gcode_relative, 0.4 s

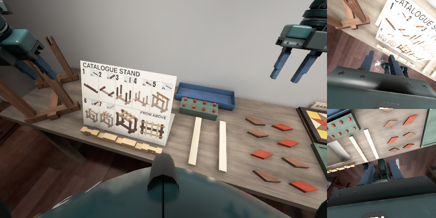R 434 -349 1128, -24 9 -97, -34 -94 -1, 43. L 444 349 1129, 26 0 -97, 0 -100 0, 43. Base. Head 0 48. Camera 107 -1 1351, 67 0 -74, 0 -100 0

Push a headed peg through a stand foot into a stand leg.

M100 (base) -5.0 -5.8 -1.1
